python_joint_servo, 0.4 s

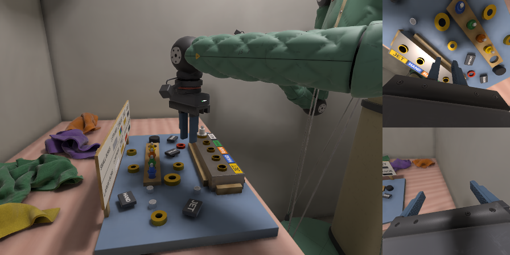R joints -6 8 -24 141 -26 -70 5, 595 -126 300, 93 -6 -37, 7 -94 34, 110. L joints 26 56 -41 110 58 -91 87, 650 395 117, 0 0 -100, 75 -66 0, 27. Torso joints 885. Camera 577 941 322, 11 -94 -31, -99 -12 1
right.servo_j([-0.111, 0.144, -0.414, 2.455, -0.452, -1.216, 0.081])
right.gripper.move(0.110)
left.servo_j([0.453, 0.985, -0.714, 1.918, 1.020, -1.587, 1.518])
left.gripper.move(0.027)
torso.move(0.885)

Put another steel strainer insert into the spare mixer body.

right.servo_j([-0.112, 0.145, -0.413, 2.456, -0.451, -1.216, 0.081])
left.servo_j([0.423, 0.959, -0.592, 1.729, 1.006, -1.578, 1.933])
left.gripper.move(0.030)
